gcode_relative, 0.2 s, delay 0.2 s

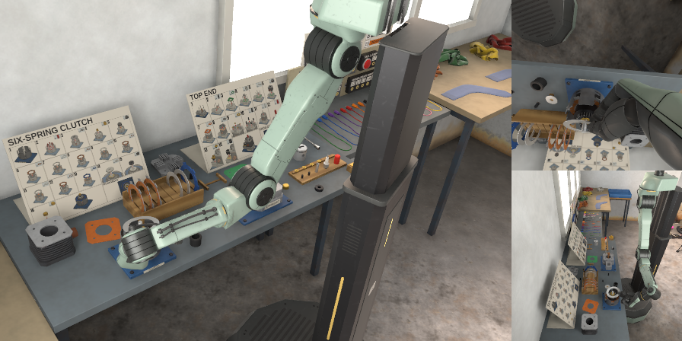R 403 391 131, 67 -72 -15, 6 26 -96, 0, tips 20 45 149, 24 59 150, 8 54 76, -13 52 68. Base. Camera -424 1201 1178, 41 -71 -58, -84 -54 8

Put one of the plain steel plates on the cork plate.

G4 P0
